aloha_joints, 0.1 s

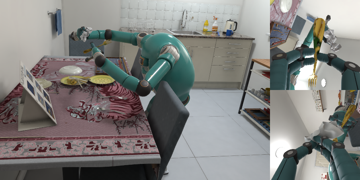R joints 98 68 -66 70 17 81 -84, 552 -134 422, -26 93 26, -20 22 -96, 0, tips 0 -4 145, 12 4 147, -12 3 148. L joints 69 51 -27 102 -42 42 -36, 518 -4 338, 2 -100 9, 41 9 91, 4, tips 0 13 130, 12 -8 131, -12 -7 131. Torso joints 399. Base. Camera 744 1533 690, -30 -87 -38, -95 31 6
[1.205, 0.892, -0.472, 1.781, -0.729, 0.732, -0.635, 0.03, 0.000, 0.013, 0.130, 0.012, -0.008, 0.131, -0.012, -0.007, 0.131, 1.708, 1.189, -1.155, 1.218, 0.289, 1.422, -1.463, 0.00, 0.000, -0.004, 0.145, 0.012, 0.004, 0.147, -0.012, 0.003, 0.148, 0.399, 0.000, 0.000, 0.000]

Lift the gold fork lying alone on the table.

[1.144, 0.698, -0.316, 1.702, -0.720, 0.789, -0.963, 0.00, 0.000, 0.011, 0.128, 0.012, -0.006, 0.130, -0.012, -0.004, 0.129, 1.704, 1.183, -1.151, 1.215, 0.294, 1.424, -1.468, 0.00, 0.000, 0.008, 0.140, 0.012, -0.007, 0.142, -0.012, -0.010, 0.142, 0.399, 0.000, 0.000, 0.000]
